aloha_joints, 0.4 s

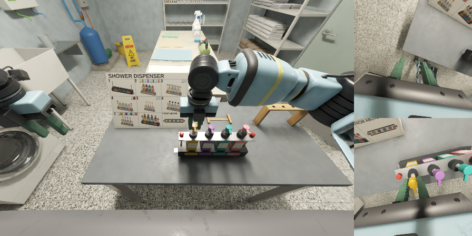R joints 117 24 -87 104 92 -94 80, 457 -66 984, 0 -1 -100, 0 -100 1, 21. L joints 136 76 -94 124 -76 100 -122, 382 358 1054, 1 -1 -100, 15 -99 1, 42. Torso joints 426. Base. Head 0 48. Camera 182 0 1333, 67 0 -74, 0 -100 0
[2.367, 1.327, -1.636, 2.165, -1.334, 1.748, -2.129, 0.38, 2.034, 0.421, -1.516, 1.817, 1.613, -1.641, 1.394, 0.19, 0.426, 0.000, 0.000, 0.000, -0.001, 0.838]

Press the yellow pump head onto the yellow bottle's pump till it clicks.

[2.369, 1.326, -1.634, 2.164, -1.333, 1.749, -2.129, 0.38, 2.030, 0.423, -1.530, 1.819, 1.603, -1.625, 1.395, 0.00, 0.425, 0.000, 0.000, 0.000, -0.001, 0.837]
